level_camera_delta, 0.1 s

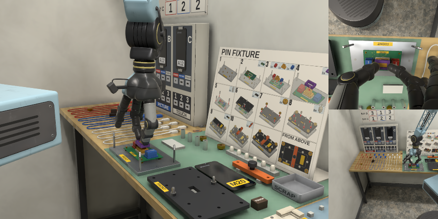R -63 280 865, -5 100 -1, -46 -2 89, 18, tips 0 -21 176, 30 111 167, 0 20 178, -30 111 168. Base. Camera 350, 0 23 97, 100 0 0

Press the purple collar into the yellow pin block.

R499506500500500495485t500503499i500500500m500495498r500500500 B500500500
